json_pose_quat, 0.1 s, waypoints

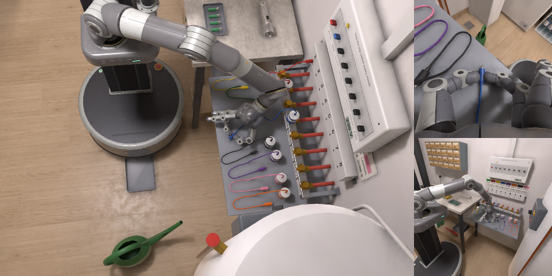R 448 450 9, 39 -59 -71, -75 -65 13, 6, tips 0 -18 157, 30 115 165, 0 11 160, -30 121 160. Base. Camera 955 190 1597, -30 9 -95, 11 99 6
{"arm": {"position": [0.448, 0.450, 0.009], "rotation": [0.210, 0.852, -0.360, 0.318], "gripper": 0.006, "thumb": [0.000, -0.018, 0.157], "index": [0.030, 0.115, 0.165], "middle": [0.000, 0.011, 0.160], "ring": [-0.030, 0.121, 0.160]}, "base": [0.000, 0.000, 0.000]}

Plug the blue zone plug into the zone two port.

{"arm": {"position": [0.446, 0.449, 0.014], "rotation": [0.208, 0.851, -0.361, 0.319], "gripper": 0.000, "thumb": [0.000, 0.001, 0.146], "index": [0.030, 0.106, 0.171], "middle": [0.000, -0.018, 0.138], "ring": [-0.030, 0.110, 0.170]}}
